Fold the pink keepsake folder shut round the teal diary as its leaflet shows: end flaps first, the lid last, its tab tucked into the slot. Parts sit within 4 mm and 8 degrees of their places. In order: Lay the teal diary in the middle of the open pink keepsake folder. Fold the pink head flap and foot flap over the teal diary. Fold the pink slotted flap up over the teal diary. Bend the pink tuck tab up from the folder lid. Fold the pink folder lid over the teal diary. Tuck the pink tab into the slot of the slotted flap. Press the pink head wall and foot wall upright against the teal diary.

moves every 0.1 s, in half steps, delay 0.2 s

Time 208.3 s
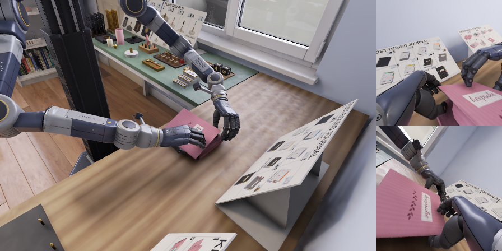C540 R508635383553584515581445522061t515507624i521583626m504583626r488583621l472585609e388586354 L534633395486579440456549575030t515475624i521430625m504430625r488429622l472427609e495595512

R507498504499500504500t500507500
Rt501508500
R503500503t501509500
Rt501510500
hold
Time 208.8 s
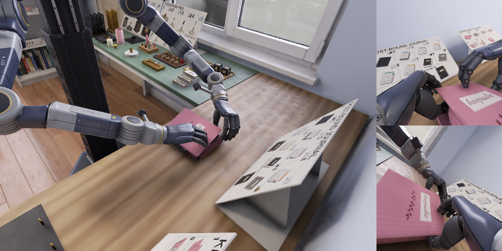C540 R510634383550586514583449523062t514506624i521583626m504583626r488583621l472585609e392580352 L534633395486579440456549575030t515475624i521430625m504430625r488429622l472427609e495595512

Rt501510499
Rt501510499
hold
hold
hold
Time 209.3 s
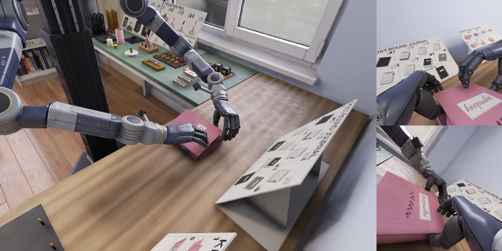C540 R510634384549586514583449523058t515510624i521583626m504583626r488583621l472585609e392580352 L534633395486579440456549575030t515475623i521430625m504430625r488429622l472427609e495595512

Rt501507500
hold
L494516497501502499500
Rt501506500 L494504497501506496500
R504500504500500506500 L496496499503508494500t493526500
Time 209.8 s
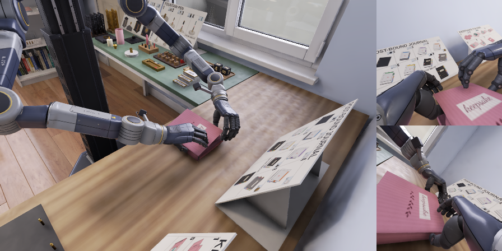C540 R510634384550586514583449523056t515512624i521583626m504583626r488583621l472585609e392580352 L534633395486579440456549575030t515475623i521430625m504430625r488429622l472427609e495595512

R510500510496500518500 L499494504
R511496508493500521500t501504500 L502496510t497520500
R509496503t501503500i500500499 L507498515t499515500
Rt501502500 L513498518t500511500e499502504
Rt500501500 L517500522t500507500e497502506
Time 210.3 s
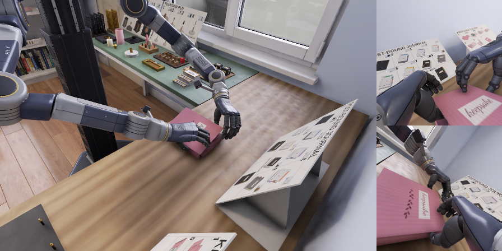C540 R511634384541591512587458524054t515514624i521583626m504583626r488583621l472585609e401567349 L535631395486580442459549577041t510486625i521430625m504430625r488429622l472427609e497593513

Rt500499500 L522502527t499503500e493504504
Rt500497500 L526504534t498500500e490506504
Rt499496500 L525512538t498497500e487508504
Ri500500501 L522522535t496497500e486512500
L515532525t496497500e487518493
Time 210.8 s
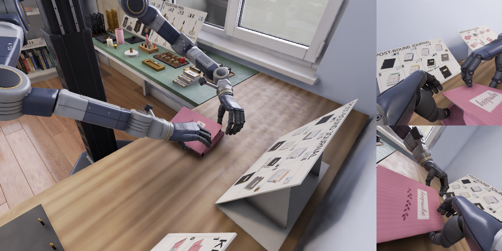C540 R512634384540591511588459524054t516514624i521583625m504583626r488583621l472585609e402565349 L540630401486580442459549577043t516488625i521430625m504430625r488429622l472427609e495593515

Rt500499500 L504540510t495498500e487520487
L494538497t494499500
R499500499 L486528486t493502500
L481510482
R499500501500500503500t501502500i500500499 L479506482
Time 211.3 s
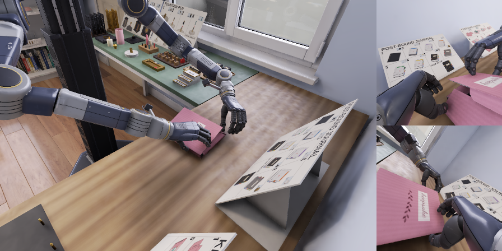C540 R512634385540591511588459524059t514510624i521583626m504583626r488583621l472585609e402565349 L544637407486580442459549577031t514476625i521430625m504430625r488429622l472427609e493596515

R500500503499500504500t501503500 L479504482499502499500t500506501
R503502503499500504500 L481500485t503507501
R503502503500500506500t502505500 L481498485t505507501
R501502501499500507500t502506500 L483498486t508506502
R501500501497500506500 L484498488t510505502
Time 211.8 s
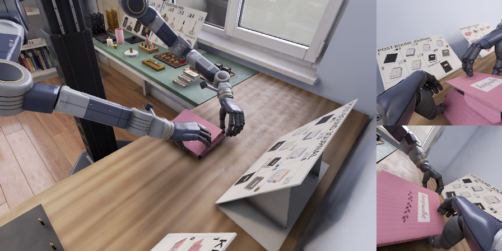C540 R512635384537592511589461524060t514508624i521583625m504583626r488583621l472585609e404562349 L541636405487580442459549577030t508475624i521430625m504430625r488429622l472427609e492597515

Rt502507501 L486500492t512504502
Rt503508501 Lt512503501
R499500501i499499501 Lt511502501
Rt503509500
Rt503509500 Lt511501501
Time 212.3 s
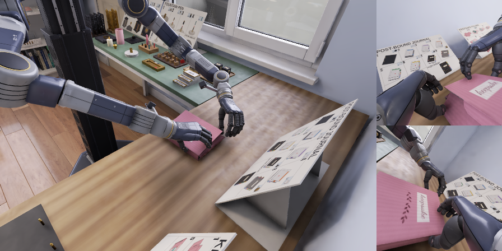C540 R512635384533594510590465525061t514507625i521583625m504583626r488583621l472585609e408557350 L541636403487580442460549577033t510478625i521430625m504430625r488429622l472427609e493596514

hold
Rt503509500 Lt511500500
Ri501500500
Rt503509499 Lt510500500
Rt503509499 Lt510500501
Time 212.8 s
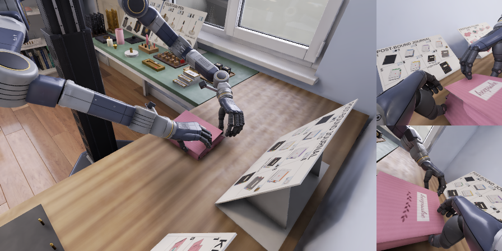C540 R512635384533594510590465525059t515509625i520583626m504583626r488583621l472585609e408557350 L541636404487580442460549577032t512477625i521430625m504430625r488429622l472427609e493596515

R499500501501498499500t503509499 L496498501499498501500
R497498500500494497500i500500499 L503494511499494501500
R496498499501494496500t503509499 L512494520e496496510
R494498497t502507500 L515496522499498499500e499496507
R494498497t501504500 L513504521t499503500
